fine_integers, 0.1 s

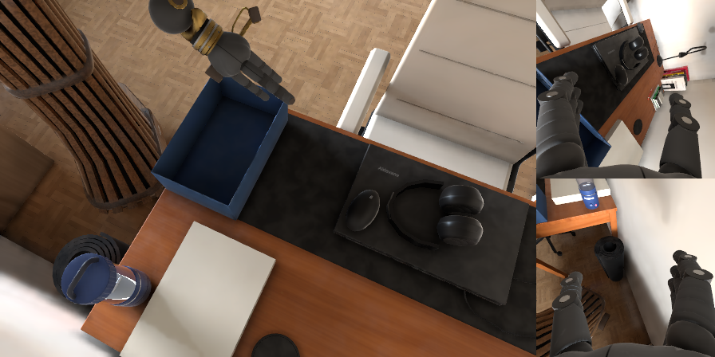R 256 -278 239, 71 32 -63, 47 -88 9, 126, tips 0 -75 145, 23 74 147, 0 74 147, -23 74 147. L 431 562 294, 56 60 -57, 71 0 70, 126, tips 0 76 145, 23 -74 147, 0 -74 147, -23 -74 147. Camera 827 432 891, -36 8 -93, 34 94 -5
25574,-27754,23916,-26238,-7200,-12915,12610,0,-7529,14510,2303,7361,14675,0,7361,14675,-2303,7361,14675,43112,56228,29440,16337,21497,14024,12610,0,7575,14485,2303,-7410,14652,0,-7410,14652,-2303,-7410,14652

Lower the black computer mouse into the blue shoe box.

25557,-27762,23936,-26236,-7195,-12916,12610,0,-7528,14510,2303,7360,14675,0,7360,14675,-2303,7360,14675,44160,57468,29307,13393,22637,13418,12610,0,7576,14485,2303,-7410,14652,0,-7410,14652,-2303,-7410,14652
